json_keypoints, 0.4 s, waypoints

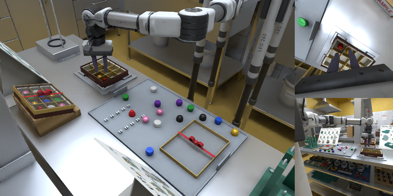R 706 -295 78, 0 0 -100, 66 -75 0, 29. Camera 1209 397 604, -59 -50 -63, -66 75 1
{"arm": {"points": [706.2, -295.4, 198.3, 689.7, -276.9, 78.4, 721.9, -313.4, 78.2]}}

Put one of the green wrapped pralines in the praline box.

{"arm": {"points": [721.4, -145.0, 190.7, 702.1, -123.4, 70.9, 739.5, -166.0, 70.6]}}
